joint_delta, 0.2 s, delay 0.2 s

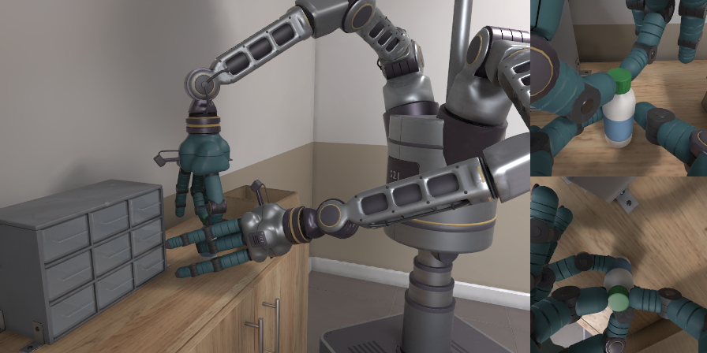R joints -41 84 -55 64 -135 -59 -99, 815 66 103, -1 0 -100, 8 -100 0, 22, tips 0 -27 207, 37 139 225, 0 23 210, -37 138 225. L joints 64 91 54 98 38 6 -64, 807 73 61, 64 -71 -30, -74 -67 0, 35, tips 0 33 231, 37 -136 228, 0 -30 234, -37 -125 232. Torso joints 192. Camera 1031 1057 442, -35 -91 -21, -94 35 0

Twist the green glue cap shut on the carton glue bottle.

R493506487503515498577485t500507497i500487506m500489495r500486507 L500500500500500499501485t500477492i500493496m500534487r500500500
